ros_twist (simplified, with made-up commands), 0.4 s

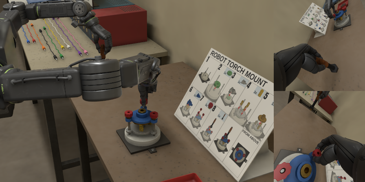R 544 -14 128, 0 0 -100, 31 95 0, 20, tips 13 21 105, 20 54 105, 5 53 106, -8 36 47, -18 35 42. L 463 360 190, 0 0 -100, -76 65 0, 15, tips 12 -24 105, 17 -53 106, 3 -51 105, -10 -45 102, -23 -46 92. Base. Camera 260 -1041 715, 22 86 -46, 97 -25 -2

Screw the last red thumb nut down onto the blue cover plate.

right_twist: {linear: {x: -0.001, y: 0.000, z: -0.010}, angular: {x: 0.00, y: 0.00, z: 0.00}}
right_gripper: {position: 0.005}
right_thumb: {thumb_x: 0.000, thumb_y: 0.000, thumb_z: 0.000}
right_index: {index_x: 0.000, index_y: 0.000, index_z: 0.000}
right_middle: {middle_x: 0.000, middle_y: 0.000, middle_z: 0.000}
right_ring: {ring_x: 0.000, ring_y: 0.000, ring_z: 0.000}
right_little: {little_x: 0.000, little_y: 0.000, little_z: 0.000}
left_twist: {linear: {x: 0.000, y: 0.000, z: 0.000}, angular: {x: 0.00, y: 0.00, z: 0.00}}
left_gripper: {position: 0.000}
left_thumb: {thumb_x: 0.000, thumb_y: 0.000, thumb_z: 0.000}
left_index: {index_x: 0.000, index_y: 0.000, index_z: 0.000}
left_middle: {middle_x: 0.000, middle_y: 0.000, middle_z: 0.000}
left_ring: {ring_x: 0.000, ring_y: 0.000, ring_z: 0.000}
left_little: {little_x: 0.000, little_y: 0.000, little_z: 0.000}
cmd_vel: {linear: {x: 0.000, y: 0.000}, angular: {z: 0.000}}
